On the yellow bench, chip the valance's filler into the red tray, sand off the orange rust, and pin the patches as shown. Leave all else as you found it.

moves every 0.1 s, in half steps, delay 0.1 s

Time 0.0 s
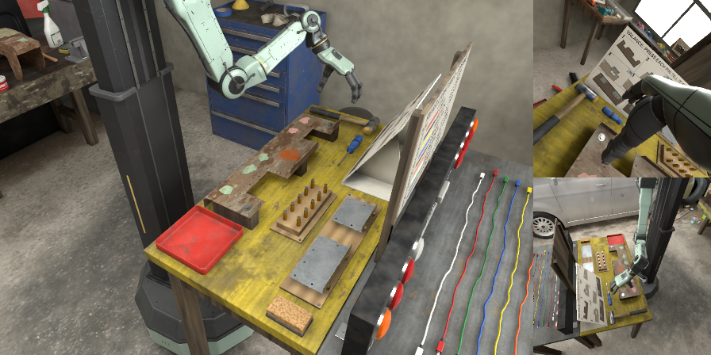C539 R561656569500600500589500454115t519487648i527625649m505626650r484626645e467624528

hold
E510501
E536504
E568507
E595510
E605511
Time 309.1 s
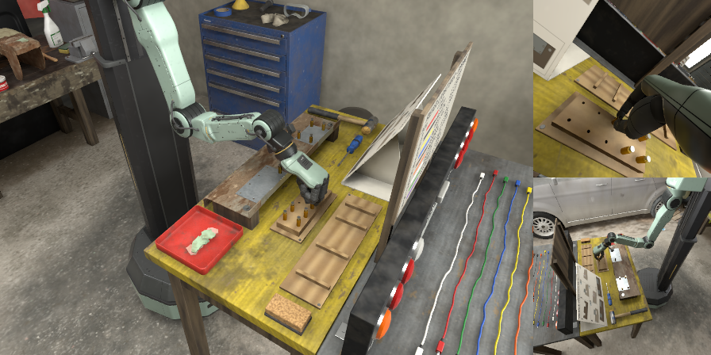C539 R530689461505600496583493445000t519544648i522567650m508552579r487549571e434657526

R500462500
R498440501
R496422500t503516495i503484494m500501499r500501498
R482416501t503518494i503482493
R463420500t503519493r500502499
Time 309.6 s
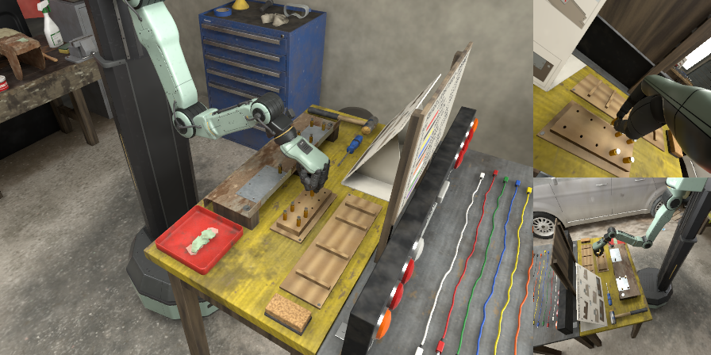C539 R529674461506600496583493445000t519544648i522567650m508554576r487551568e436656524

R432450502
R405482504
R394498503
R392500504
R395502505
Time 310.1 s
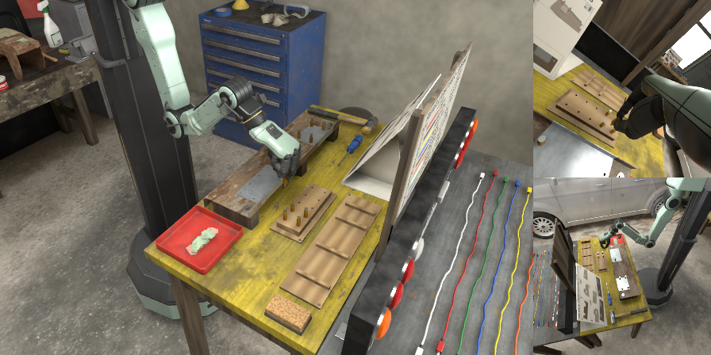C539 R506664462506600495583492445000t519544648i522567650m508554576r487552567e428659527

R401508504
R425528502
R454548501
R479548500t503515495i503484494
R494538501t502509497i502490496m500500499
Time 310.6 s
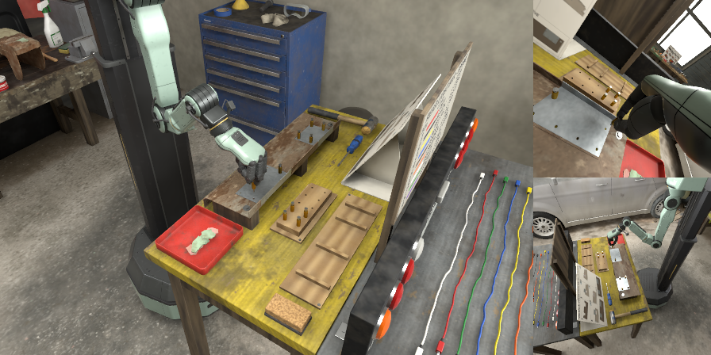C539 R486671463506600496583493445000t519544648i522567650m508554576r487552567e415661538

R500520500t502507498i501492497
R500506500
hold
hold
R502502499503500501500
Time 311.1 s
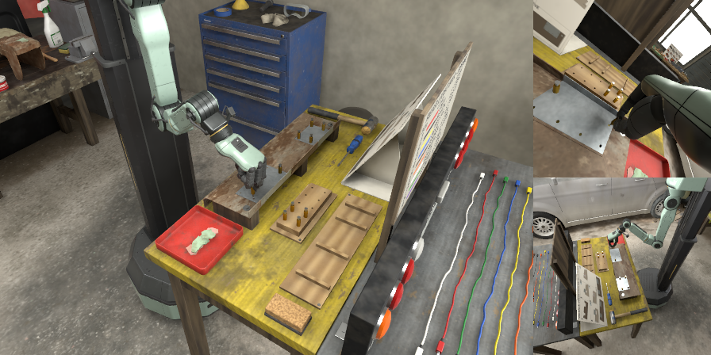C539 R486675463505600496583493445000t520543648i522567650m508554575r487552567e414661541

R501502497504500500500
R501504497
R500506500502500499500
R500510500
R500512500
